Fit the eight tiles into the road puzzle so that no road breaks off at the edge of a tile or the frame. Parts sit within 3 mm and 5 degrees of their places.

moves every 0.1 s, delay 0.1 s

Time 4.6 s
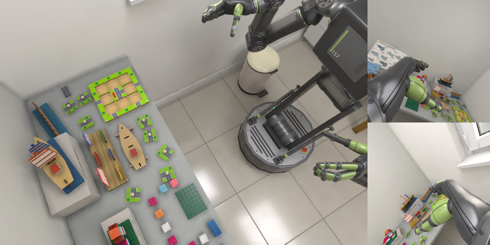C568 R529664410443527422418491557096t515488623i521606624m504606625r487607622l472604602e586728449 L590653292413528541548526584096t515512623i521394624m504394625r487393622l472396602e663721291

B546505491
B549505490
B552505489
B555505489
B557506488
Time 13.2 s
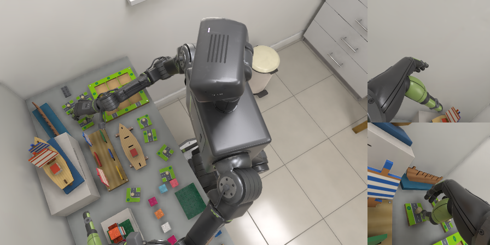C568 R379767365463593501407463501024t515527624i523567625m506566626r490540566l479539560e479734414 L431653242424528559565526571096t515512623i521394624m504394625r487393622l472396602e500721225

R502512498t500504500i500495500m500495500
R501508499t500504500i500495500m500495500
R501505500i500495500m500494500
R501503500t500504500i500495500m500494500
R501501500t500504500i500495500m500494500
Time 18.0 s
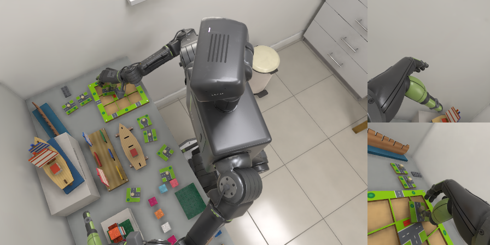C568 R403764408466594510410465525029t515525624i524569626m506569625r490540566l479539560e506720441 L431653243424528559565526571096t515512623i521394624m504394625r487393622l472396602e500721225

R501511500t500506500i500494500m500496500
R501510500t500505500i500494500m500495500
R501506500t500504500i500494500
R501504500t500504500i500494500m500495500
R501503499t500504500i500494500m500495500
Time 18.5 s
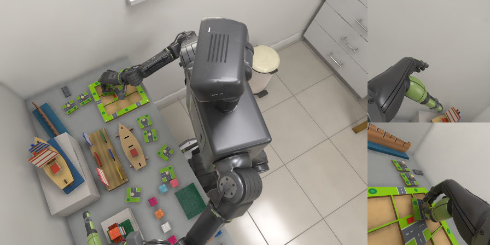C568 R403768409466594510410465525013t515533624i524559626m506562625r490540566l479539560e506722439 L431653243424528559565526571096t515512623i521394624m504394625r487393622l472396602e500721225

Rt500499500i500499499m500495500
R501501500t500502500i499497499m500499500
Rt501507498i499495498m500498498r500500499l500501499
Rt501511497i499494498m500497498r500500497l501500497
hold
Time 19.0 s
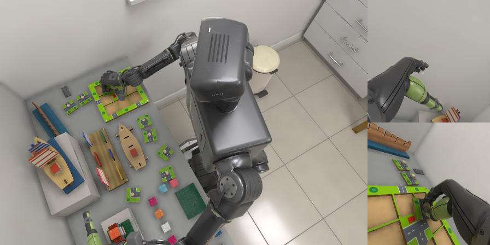C568 R403769408466594510410465525008t515534625i524557626m507559625r490540566l479539559e507723439 L431653242424528559565526571096t515512623i521394624m504394625r487393622l472396602e500721225

Rt501509497r500500497l501501497
R501496500m499496498r500500497l501501497
R501486500
R505478501500499500500r500500497l500500498
R518481504501495501500e511477519
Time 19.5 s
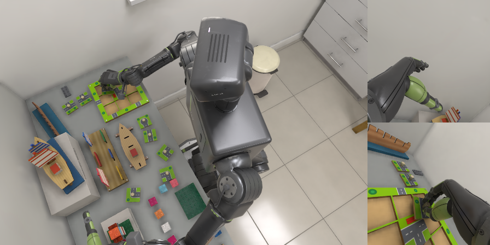C568 R403766408466594510410465525007t515535624i524556625m506558625r490540561l479540555e506722440 L431653243424528559565526571096t515512623i521394624m504394625r487393622l472396602e500721225

R531488505502490501500r500501497l500500498
R542494506502486501500
R546498506502485502500
R541502505502487502500r500501498l500501499
R532504505502490501500
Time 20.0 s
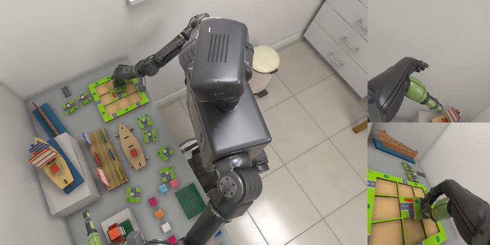C568 R422762411462592505408462504007t515535624i524556625m506558625r490541558l479540553e522707449 L431653243424528559565526571096t515512623i521394624m504394625r487393622l472396602e500721225

R521505503502493501500
R512505502501496500500r500501499l500501499
R505503501500498500500
hold
hold
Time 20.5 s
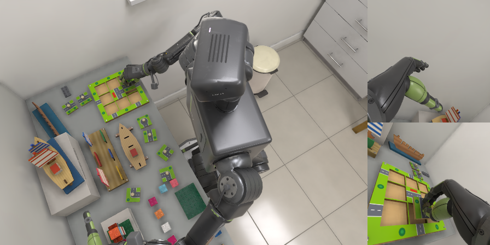C568 R430764412460592503408461495007t515535624i524556625m506558625r490542556l478541551e533703449 L431653243424528559565526571096t515512623i521394624m504394625r487393622l472396602e500721225

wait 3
R500499499
hold
hold
R500507501500500501500
R500514502500499502500e505512492
R501512501e505510493
R503507499e504505496
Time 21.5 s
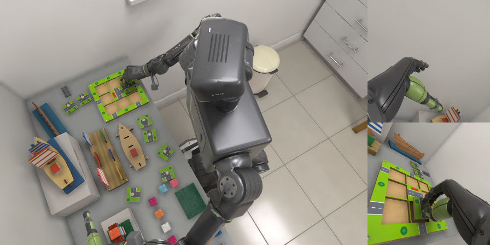C568 R430768413459591503409460494007t515535624i524556625m506558625r490542556l478542551e534706447 L431653243424528559565526571096t515512623i521394624m504394625r487393622l472396602e500721225

R505503499
R505502499500500498500
R501503499498500492500
R498505500497500488500
R497504501498500490500
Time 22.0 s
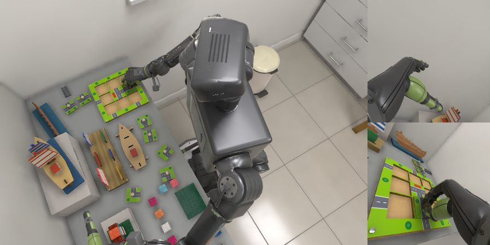C568 R431770413463593502407463494006t515536624i524556625m506559625r490542556l478542551e532704448 L431653243424528559565526571096t515512623i521394624m504394625r487393622l472396602e500721225

R498502500
R499500500
hold
hold
hold
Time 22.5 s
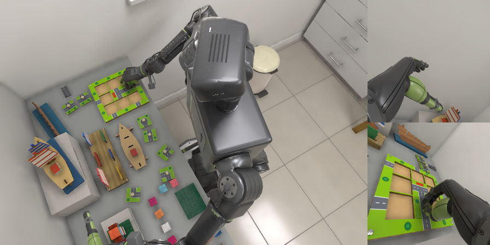C568 R430772413472596500404472495006t515536624i524556625m506559625r490542556l478542551e525699452 L431653243424528559565526571096t515512623i521394624m504394625r487393622l472396602e500721225

R500499500t501505499i499496499m500497499
Rt500502500i500499500m500499500
R500499500t500499500i500501500m500501500
R500497500t500497500i500503500m500503500
R500490500t500495500i500505500m500505500
R501483497t500489500i501513500m500511500r500500503l500499504
R506482487499496501500t500492500i499510500m500507500r500499504l500499503
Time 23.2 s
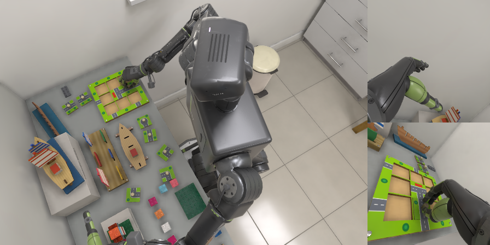C568 R430769413472596500404472495015t515532624i525560626m506563625r490542556l478541551e524698453 L431653243424528559565526571096t515512623i521394624m504394625r487393622l472396602e500721225

R512483475499492501500r500498507l501498506e502490503
R518487464500489501500l500500503e501494502
R522492456500487501500r500500504l500500503e500501500
R523496452499487501500r500500502l500500502e499508498
R523498451499487501500r500500502e497511498
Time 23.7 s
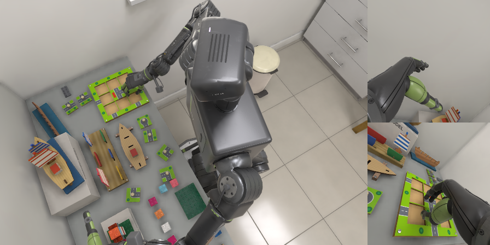C568 R438763395470595494407470478029t515525624i524569626m506569625r490541564l478540557e525695454 L431653243424528559565526571096t515512623i521394624m504394625r487393622l472396602e500721225

R523500452499486501500m501500500e495514495
R522503453498486501500r500500501l501500501e495518494
R519505460498489501500e495519493
R515506469499491501500e497517493
R510507480499493500500l500499501
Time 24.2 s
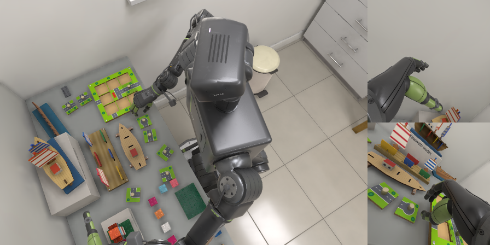C568 R449764371471595486415467459029t515525624i524569626m507569625r490540566l479540559e523703451 L431653243424528559565526571096t515512623i521394624m504394625r487393622l472396602e500721225

R506508489499496500500
R503505495500498500500
R501501498500499500500
hold
hold
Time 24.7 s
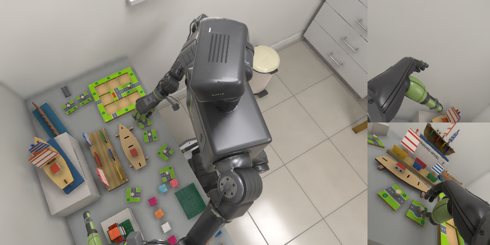C568 R451767366471594484418467454029t515525624i524569626m507569625r490540566l479539560e523708449 L431653243424528559565526571096t515512623i521394624m504394625r487393622l472396602e500721225

hold
hold
R501499501
R501499502
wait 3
R501506499t500505500i500494500m500496500
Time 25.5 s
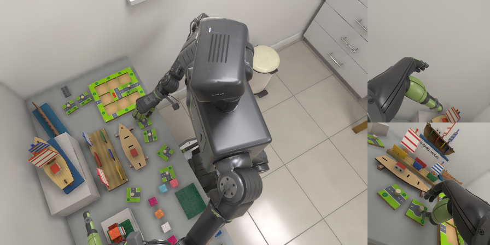C568 R451767367471594484418467454029t515525624i524569626m507569625r490540566l479539560e523707449 L431653243424528559565526571096t515512623i521394624m504394625r487393622l472396602e500721225

R501512499
R501512499i500494500m500496500
R501509499t500504500i500494499m500496500
R501506499i500494499m500496500
R501503500t500504500i500495500m500496500
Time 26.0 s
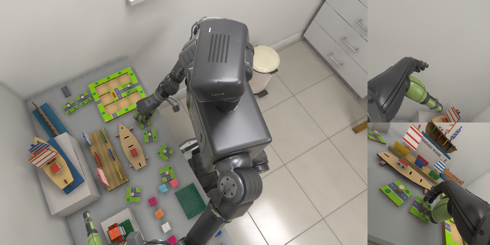C568 R451772367471594484418467454018t515530624i524562625m507564625r490540566l479539560e525710447 L431653243424528559565526571096t515512623i521394624m504394625r487393622l472396602e500721225

R500502501t500504500i500496500m500495500
R500501500t500504500i500496500m500495500
Rt500499500i499500500m500495500
R501500500t501503499i499499499m499499499l500500499
Rt501508497i499497498m499498498r500500498l500500498
Rt501510497r500500497l501500497
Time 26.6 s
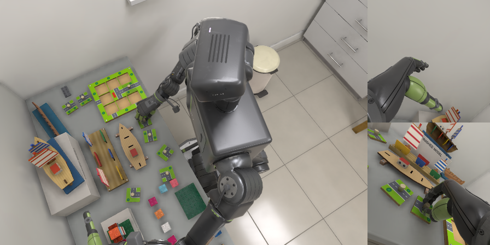C568 R451773367471594484418467454010t515533624i523557625m507558626r490540566l479539560e525711446 L431653243424528559565526571096t515512623i521394624m504394625r487393622l472396602e500721225

R500499500t501508498i500496499m500497499l501501497
R500494500t501504499i500497500m500497499r500500497
R500488500500501500500r500500497l500500498
R496484502500505500500t500504499l500500498
R491481503499511500500r500501498l500500498
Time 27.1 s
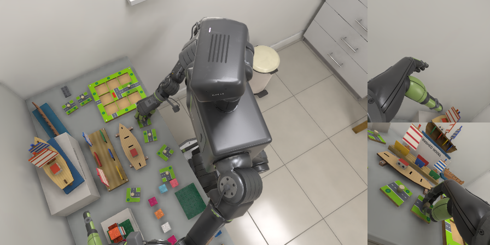C568 R451771367471594484417467455008t515535624i524556625m506559625r490540561l479539556e525710447 L431653243424528559565526571096t515512623i521394624m504394625r487393622l472396602e500721225

R483480507499515500500
R476482511499517500500e496513492
R473486514499518500500m500498499r499501499l500501499e494516490
R472490516499519501500e494519488
R473492519499519501500e494519487
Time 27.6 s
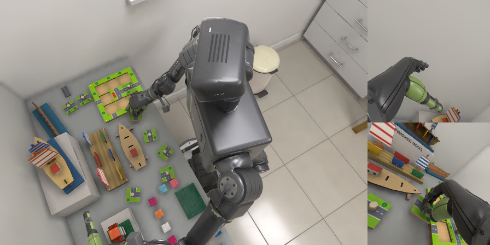C568 R441762372468594490408467479008t515534624i524556625m506559625r490541559l479540554e524715444 L431653242424528559565526572096t515512623i521394624m504394625r487393622l472396602e500721225

R474493521499518501500
R476495523499518501500
R478496525499518501500
R480497527500519500500
R483498529500519500500
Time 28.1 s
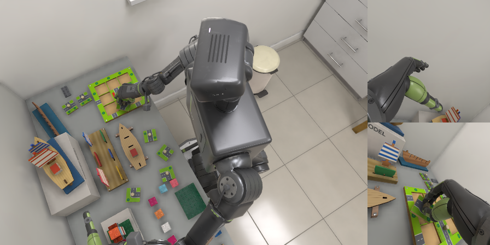C568 R427759384465594499407466512008t515534624i524556625m506559625r490542559l478540553e521725437 L431653242424528559565526571096t515512623i521394624m504394625r487393622l472396602e500721225

R486499530499518501500e497510490
R489500532499518502500e498507492
R493501533500518501500
R496502533500518501500
R498502533500519501500
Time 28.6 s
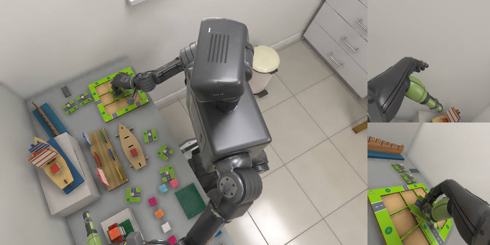C568 R420760401466594510417466544008t515534624i524556625m506559625r490542559l478540553e520730431 L431653242424528559565526571096t515512623i521394624m504394625r487393622l472396602e500721225

R501504533500519501500
R503505533500518501500t500505499i499498499r500500499e502506492
R505506532500518501500l500501499e502504494
R505506527500516501500t500506498i499497499m500497499
R505507520500512501500
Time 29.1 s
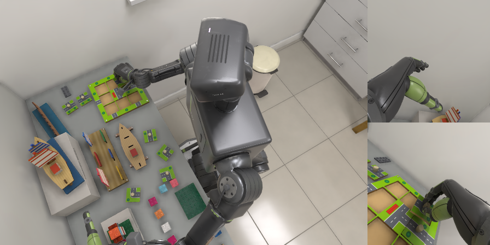C568 R420762420470593520437465570008t515534624i524556625m506559625r490542558l478541553e521734426 L431653242424528559565526571096t515512623i521394624m504394625r487393622l472396602e500721225

R504507513500508501500l501500500
R503506507500506501500t500505499
hold
R501500500
hold
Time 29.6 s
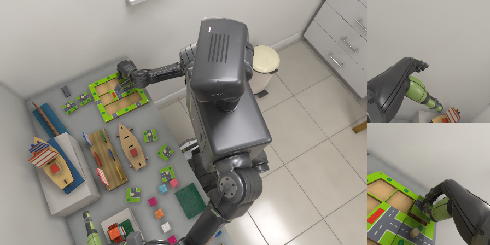C568 R422766426472593524449465578008t514534624i523555625m506559625r490542558l479541553e521736422 L431653242424528559565526571096t515512623i521394624m504394625r487393622l472396602e500721225

hold
hold
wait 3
R499503500497501500500
R498508501494502501500
R499507501
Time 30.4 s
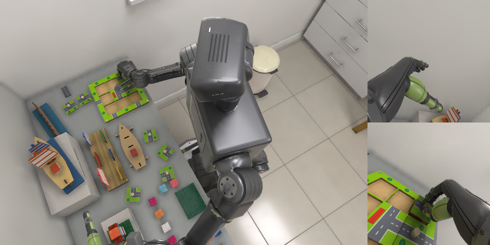C568 R421767426472594521450467580008t514534624i523555625m506559625r490542558l479541553e521736422 L431653242424528559565526571096t515512623i521394624m504394625r487393622l472396602e500721225

R502504500499500500500
R504503499500500499500
R505502499499500497500
R502503500498500492500
R498505501497500488500
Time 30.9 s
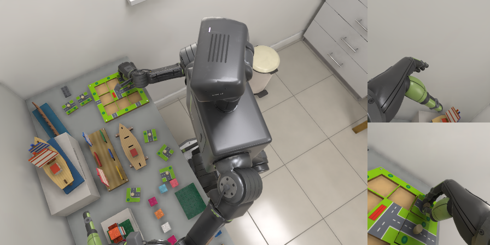C568 R422770426475595518449471581007t515535624i524556625m506559625r490542558l479541553e521737421 L431653242424528559565526571096t515512623i521394624m504394625r487393622l472396602e500721225

R497505501497500491500
R498502501t500506498m500496498
Rt500505499m500496499r500501499
Rt500506498
Rm500496499l500500499
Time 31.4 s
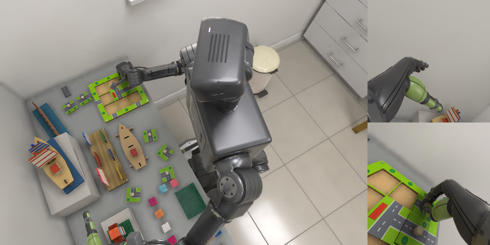C568 R421772426484598515447479582007t514535624i524555625m506559625r490542558l479541552e516737422 L431653242424528559565526571096t515512623i521394624m504394625r487393622l472396602e500721225

Rt500507498r500500499
Rt500505499m500497499
Rt500502500i500499500m500499500
R500499500t500499500i500501500m500501500r500500501l500500501
R500498500t500497500i500503500m500503500
R500497500t500495500i500505500m500505500
R501490500t500489500i501514500m500511500r500498503l501498502e497498505
R499483499501500500500t501493500i500511500m500508500r500498504l500499503e493497506
R489481493504497497500m500504500r500498504
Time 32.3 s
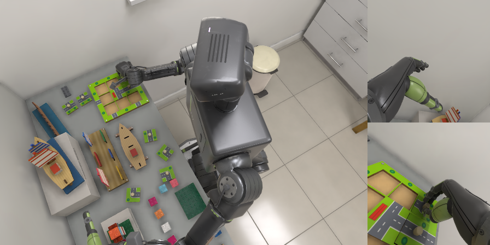C568 R421770426484598515447479582020t514529624i524562625m506565626r490542558l478541553e516737423 L431653242424528559565526571096t515512623i521394624m504394625r487393622l472396602e500721225

R476483485506494494500r500498503l500500502
R464488479507492491500r500500502
R457492474508491489500r500500502l501500502
R454494473506491487500r500500502
R455496474503491485500r500500502l500500502
